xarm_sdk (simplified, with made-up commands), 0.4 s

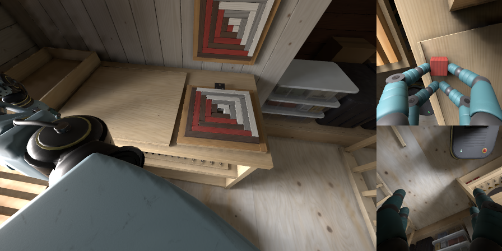R 310 -350 210, 0 0 -100, 0 100 0, 112, tips 19 -66 131, 19 66 131, -19 66 131, -19 -66 131. L 7 779 37, 0 0 -100, 96 29 0, 27, tips 18 22 131, 19 -22 131, -19 -7 131, -19 7 131. Base. Head 38 55. Camera 110 48 553, 45 35 -82, 61 -79 0
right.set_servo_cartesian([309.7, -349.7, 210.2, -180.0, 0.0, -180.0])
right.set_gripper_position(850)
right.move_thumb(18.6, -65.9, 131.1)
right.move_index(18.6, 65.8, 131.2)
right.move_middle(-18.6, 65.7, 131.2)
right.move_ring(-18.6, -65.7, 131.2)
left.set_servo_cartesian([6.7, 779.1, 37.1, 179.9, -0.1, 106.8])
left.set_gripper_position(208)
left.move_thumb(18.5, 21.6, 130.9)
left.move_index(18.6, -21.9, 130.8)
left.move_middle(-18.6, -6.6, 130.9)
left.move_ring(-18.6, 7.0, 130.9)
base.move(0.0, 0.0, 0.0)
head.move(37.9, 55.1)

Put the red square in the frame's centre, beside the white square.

right.set_servo_cartesian([309.7, -349.5, 210.3, -179.9, 0.1, -180.0])
right.move_thumb(18.6, -65.8, 131.2)
right.move_index(18.6, 65.7, 131.2)
left.set_gripper_position(75)
left.move_thumb(18.5, 10.7, 127.3)
left.move_index(18.6, -5.2, 125.3)
left.move_middle(-18.6, 9.4, 122.4)
left.move_ring(-18.6, -9.0, 122.4)
base.move(0.1, -0.1, 0.0)
head.move(37.8, 55.0)
